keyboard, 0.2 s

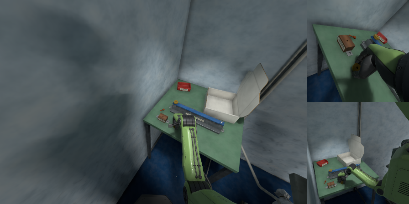R 150 661 430, 0 100 0, -2 0 100, 26, tips 15 24 125, 21 66 126, 4 64 126, -12 61 122. Base. Head 1 45. Camera 677, 0 71 70, 100 0 0

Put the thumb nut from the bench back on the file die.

> x16 thumb 1 12 -3 index 0 -8 -2 middle 0 1 -1 ring 0 -1 0
